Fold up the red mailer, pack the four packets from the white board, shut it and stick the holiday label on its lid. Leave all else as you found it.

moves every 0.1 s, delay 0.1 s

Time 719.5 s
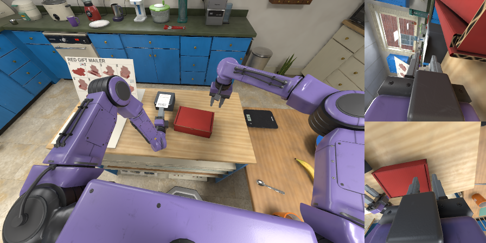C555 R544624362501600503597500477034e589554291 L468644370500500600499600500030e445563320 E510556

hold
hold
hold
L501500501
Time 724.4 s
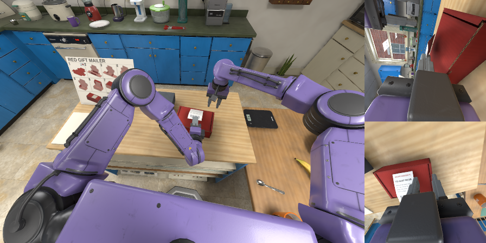C555 R540626362501600502597500477034e587554293 L517631347510517598497599483000e466554314 E510556

R466514505e474513511 L499512498
R467514505500501501500 L499515495
R469514505 L500517493
R472516504 L500517494
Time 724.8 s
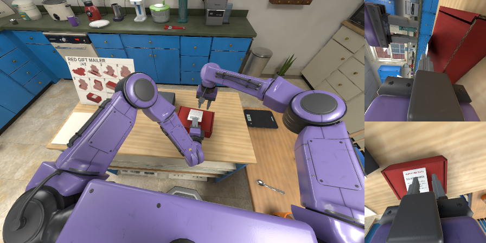C555 R528631364501600502597500476034e578558296 L516635346510517598497599483000e468556314 E510556

R479521503500500500500 L500515496
R486525502 L499513497
R494524502 L499508498
R498521501 L500504499499500500500
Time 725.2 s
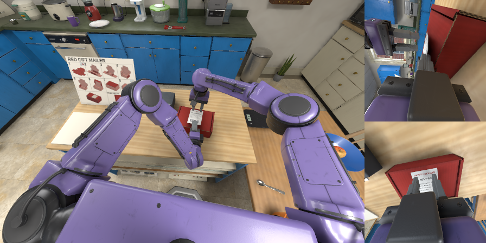C555 R521638365501600501597500476034e570562299 L516641345510517598497599483000e470561313 E510556

R500516500 Le497503502
R500513499e501508500 L500500500500500500515
R500508500e500507501 L500500500500500500508
hold
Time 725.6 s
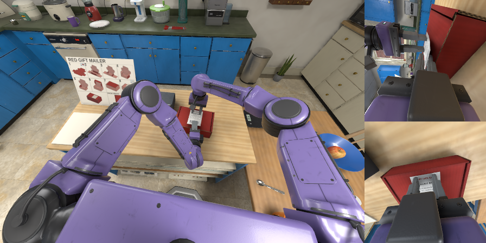C555 R521644366501600502597500476035e568567300 L516641345510517598497599483005e470562314 E510556

hold
L500502498
L499502491
L498501481e499508501
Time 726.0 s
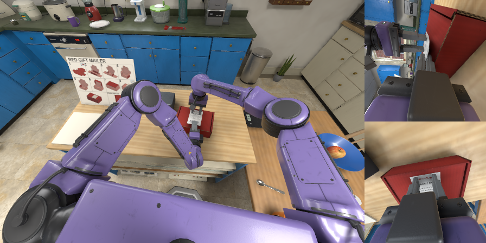C555 R520644366501600502597500476034e568567300 L516641345510517598497599483005e470562314 E510556

L497500468e500512501
R501503500 L494498462e500512501
R500497498 L481492472e495500502
R499491494 L466488486500500500508e485488505
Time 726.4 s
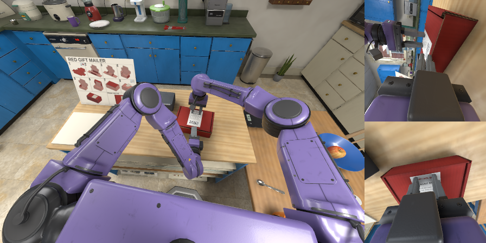C555 R520643366501600502597500476034e568566300 L515640334510518598497598483006e469565315 E510556

R495491480 L454484498e476478507
R491496467 L450483501501500500508e474476506
R492506469 L449482502e471476505
R497512483 L450482502501499500509
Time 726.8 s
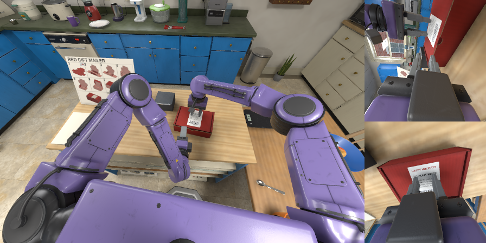C555 R518642358501600502597500476034e572562298 L499635332511518598497598482022e463559316 E510556

R500511495 L450483503
R500506500 L453485503500499500509
R499497498 L467489502
R498491494
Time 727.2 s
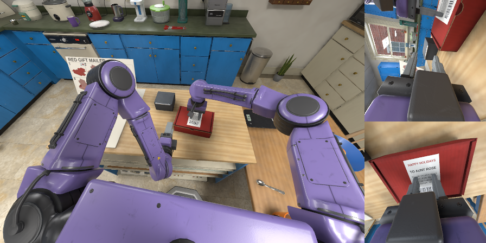C555 R518644356501600502597500476034e574562298 L482630333511518598497598483040e453550317 E510556

R495491479e510488496 L496499501
R493496466e514488495
R493507468 Le496502502
R496512483
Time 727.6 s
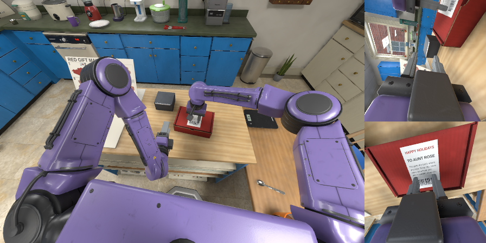C555 R516642346501600502597500476034e577558297 L480629332510517598497598483040e451548317 E510556

R498512496
R499505501
R500495501
R502485503
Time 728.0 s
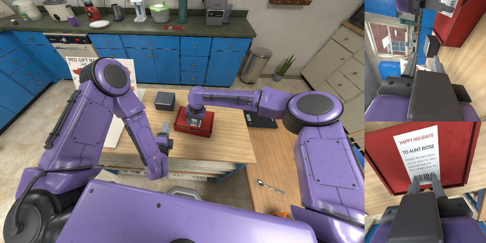C555 R516644345501600502597500476034e577559297 L480629333510517598498598483040e450549317 E510556

R508470506
R517461509500500500504e513483493
R529459515e519486491
R539464520500500500510
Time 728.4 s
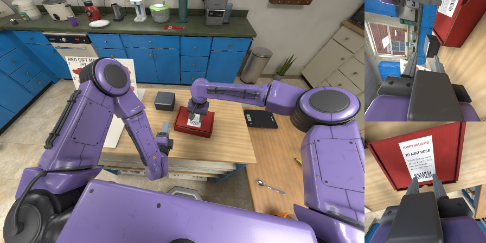C555 R521632348501600502597500476038e582553295 L480629333510517598498598483040e450549317 E510556

R547468525
R548470526499500500518
R549470526e516496492
R545472524e512498494
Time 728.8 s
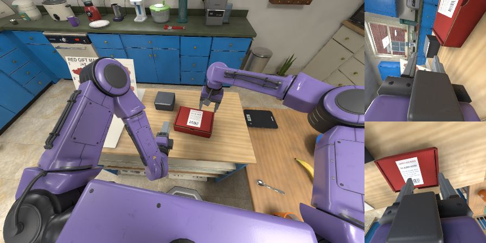C555 R535623356500600502597500476066e587551292 L480629332510517598497598483040e450549317 E510556

R532480516e508499496
R516491508
hold
hold
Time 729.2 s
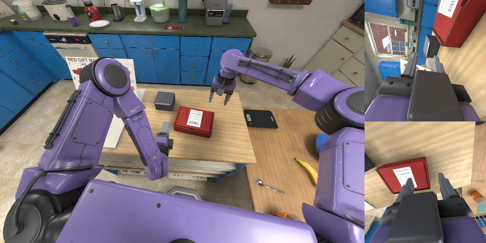C555 R545616361500600501597500476066e590550290 L480629332510517598497598483040e450549317 E510556

hold
hold
hold
R488513513502500500500 L514507501500497500500e514509500
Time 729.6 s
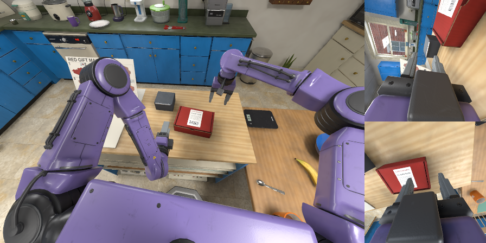C555 R545616361501600501597500476066e590550290 L480629332510517598498598483040e450549317 E510556

R476527525504500499507 L528516502500493500500e535516497
R467538535505500499500 L540522503500491500500e544524495
R467541537506500498510 L542524504500491500500e541527494
R470543533505500499500 L540522503500491500500e531529495
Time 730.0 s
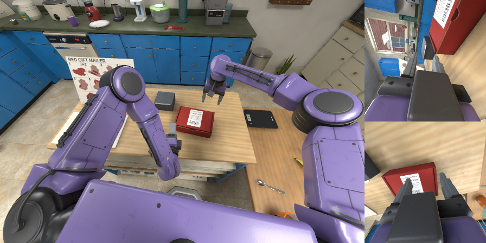C555 R538625370502600505597500476080e582555295 L490634333502517599499599483040e459553316 E510556

R473545527505500499505 L536520503500492500500e525527495
R480550517 L529516504499494499500e516524496
R486551508 L523513507e507517499
R492544498 L514508509e498512502
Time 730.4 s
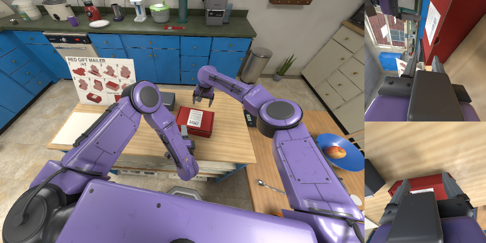C555 R529641378503600509597500476085e565568300 L502641335493517598501599483040e469563314 E510556

R494531492 L508503509
R497517491 L503501508
R499507495501500500500 L502499508
L502499507
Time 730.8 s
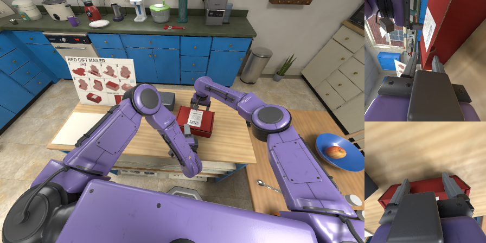C555 R527652376503599510597500476085e563574300 L505643338493518598501598482040e469566315 E510556

R499501499
hold
L499499501
L492496494
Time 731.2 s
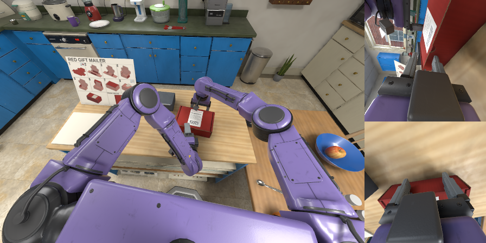C555 R527652376503599511597500475085e564574300 L505643339493518598501598482040e468566315 E510556

R500499500 L483493487
R502491503 L470486486e494482500
R506479506 L460481490e486473502
R509464504 L452476497e488463497
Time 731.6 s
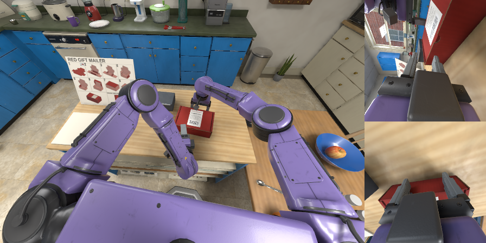C555 R527651377502599510597500476085e564574300 L498639335493518598501598482040e467562315 E510556

R513455500 L448475500e484459496
R519451492 L446474502e478461496
R527452485501500500500 L449475502e470467498
R534456479501500499500 L464482501e478478498
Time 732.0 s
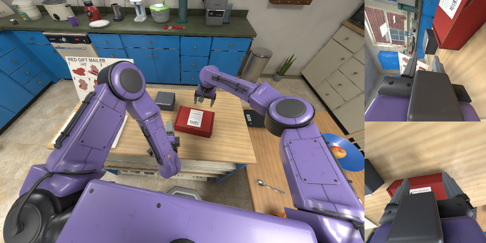C555 R532635376503599511597500476085e569565299 L480631335494518598501598482040e461549314 E510556

R538460475502500499500 Le489490499
R541463473
R541466474501500500500e545476474
R529477482
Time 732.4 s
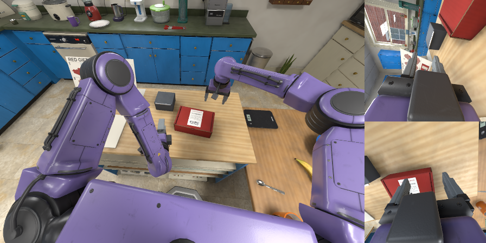C555 R547620367503599514597500476085e591550290 L474628336493518598501598482040e455544314 E510556

R514489490
hold
L498500501
hold
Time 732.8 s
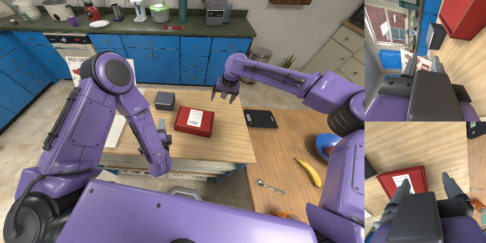C555 R551616364503599514597500476085e595549287 L474627336493517598501598483040e455544314 E510556

hold
hold
hold
hold
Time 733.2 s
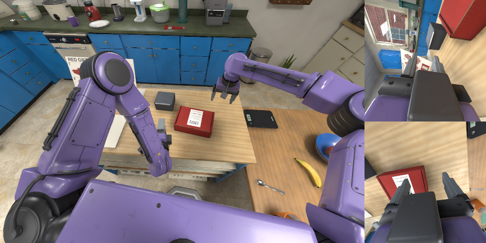C555 R551617364503599514597500476085e594549288 L474627336493517598501598483040e455543314 E510556

hold
hold
hold
hold
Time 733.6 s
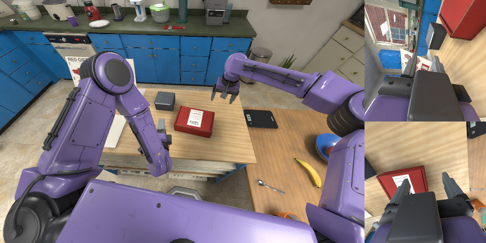C555 R551617364503599514597500476085e595549287 L474627336493518598501598483040e455543314 E510556

hold
hold
hold
hold
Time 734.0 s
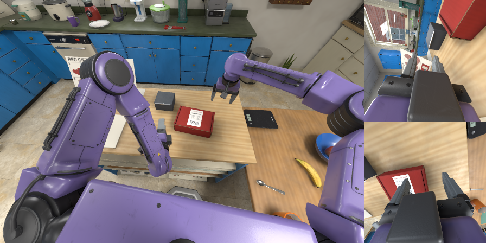C555 R551617364503599514597500476085e594549287 L474627336493518598501598483040e455543314 E510556

done
